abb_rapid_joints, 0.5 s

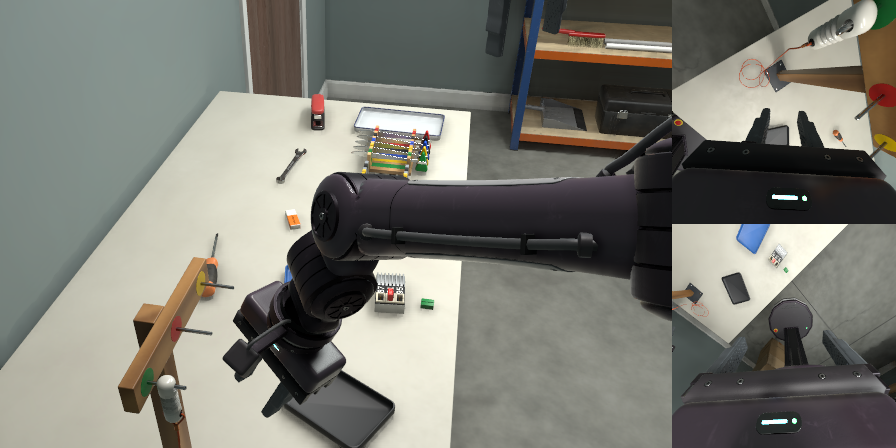R joints 160 -2 -113 83 -80 72 166, 373 48 1359, 0 0 -100, 0 -100 0, 110. L joints 35 132 -53 131 -42 1 23, 336 510 1084, 37 18 -91, 92 4 38, 39. Torso joints 810. Camera -90 779 1657, 61 -54 -58, -67 -75 0
T_ROB_R: MoveAbsJ [159.5,-1.6,-113.0,83.4,-80.2,71.6,166.0], vmax, fine, tool0;
T_ROB_R: g_MoveTo 110.0;
T_ROB_L: MoveAbsJ [35.0,131.7,-53.4,130.7,-42.4,1.5,22.9], vmax, fine, tool0;
T_ROB_L: g_MoveTo 39.0;
Set_torso [809.8];

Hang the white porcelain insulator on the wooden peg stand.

T_ROB_L: MoveAbsJ [38.1,134.1,-85.0,131.8,1.7,-15.5,-30.8], vmax, fine, tool0;
